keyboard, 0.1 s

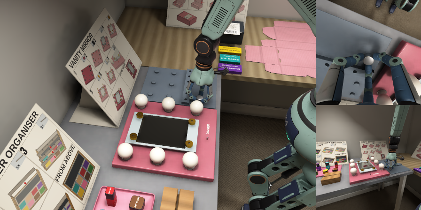R 171 815 915, 0 100 0, -34 0 -94, 25, tips 0 -20 147, 18 10 147, -18 10 147. Base. Camera 841, 0 68 73, 100 -1 0

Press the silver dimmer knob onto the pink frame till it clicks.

> r4 x18 thumb 0 5 -3 index -6 -4 -4 middle 5 -3 -4
